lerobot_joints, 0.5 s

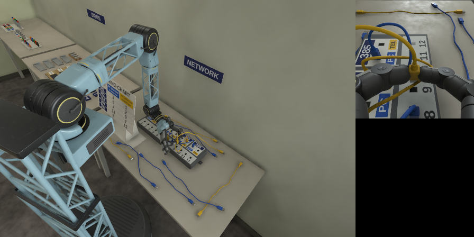R joints 4 78 -1 103 106 -65 94, 495 -285 97, -33 -85 -41, -93 37 -3, 8, tips 0 -18 157, 30 95 176, 0 14 159, -30 95 177. Torso joints 772. Base. Camera -250 -558 1050, 68 26 -69, 41 -91 6
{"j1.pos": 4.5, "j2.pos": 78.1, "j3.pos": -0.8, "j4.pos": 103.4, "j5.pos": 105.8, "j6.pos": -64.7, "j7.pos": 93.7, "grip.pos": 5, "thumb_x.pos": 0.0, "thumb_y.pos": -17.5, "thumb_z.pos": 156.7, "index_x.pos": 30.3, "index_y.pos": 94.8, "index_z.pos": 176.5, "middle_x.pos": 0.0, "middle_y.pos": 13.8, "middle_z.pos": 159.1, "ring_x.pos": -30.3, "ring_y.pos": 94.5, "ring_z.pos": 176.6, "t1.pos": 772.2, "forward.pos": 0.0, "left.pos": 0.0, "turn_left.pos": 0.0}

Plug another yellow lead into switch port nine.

{"j1.pos": 4.5, "j2.pos": 79.3, "j3.pos": -0.8, "j4.pos": 102.7, "j5.pos": 105.2, "j6.pos": -64.1, "j7.pos": 94.0, "grip.pos": 0, "thumb_x.pos": 0.0, "thumb_y.pos": -3.1, "thumb_z.pos": 148.5, "index_x.pos": 30.3, "index_y.pos": 94.8, "index_z.pos": 176.5, "middle_x.pos": 0.0, "middle_y.pos": -10.3, "middle_z.pos": 143.8, "ring_x.pos": -30.3, "ring_y.pos": 94.4, "ring_z.pos": 176.6, "t1.pos": 772.1, "forward.pos": 0.0, "left.pos": 0.0, "turn_left.pos": 0.0}
